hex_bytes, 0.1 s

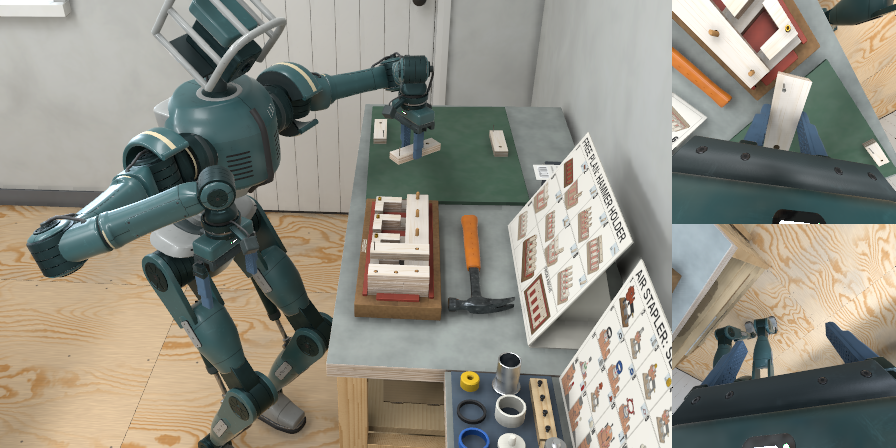R -220 857 1063, 0 100 0, -58 0 -81, 110. L 160 868 1579, 0 100 1, -52 -1 85, 37. Base. Camera 1899, -2 56 83, 100 3 0

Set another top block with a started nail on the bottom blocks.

8008008008008008000008B67097FF80D7F88E4BF1800800800
